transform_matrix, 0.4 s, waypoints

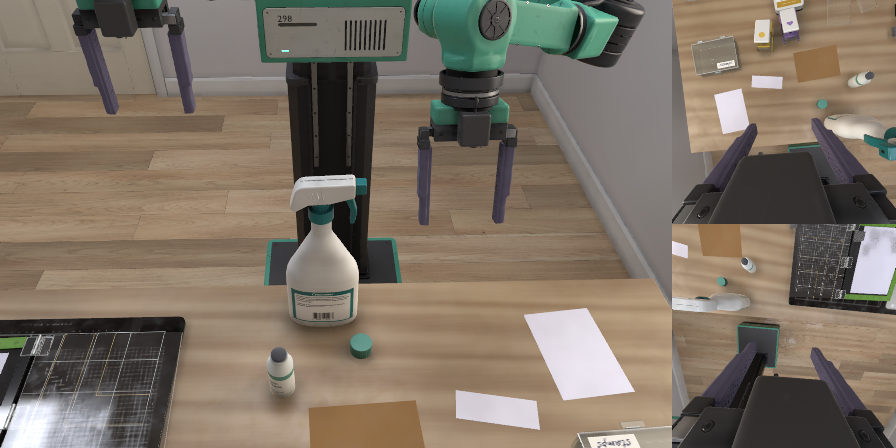R 419 -225 358, 0 0 -100, 0 -100 0, 80. L 497 149 243, 30 3 -95, -2 -100 -3, 80. Camera 1000 -20 703, -73 2 -69, 3 100 0
right matrix: 1.000 -0.001 -0.002 0.419 -0.001 -1.000 0.001 -0.225 -0.002 -0.001 -1.000 0.358; gripper: 0.080
left matrix: 0.953 -0.022 0.303 0.497 -0.032 -0.999 0.025 0.149 0.302 -0.034 -0.953 0.243; gripper: 0.080

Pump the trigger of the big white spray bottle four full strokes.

right matrix: 1.000 -0.001 -0.001 0.419 -0.001 -1.000 0.000 -0.225 -0.001 0.000 -1.000 0.357
left matrix: 0.814 -0.031 0.580 0.471 -0.058 -0.998 0.028 0.121 0.578 -0.057 -0.814 0.194
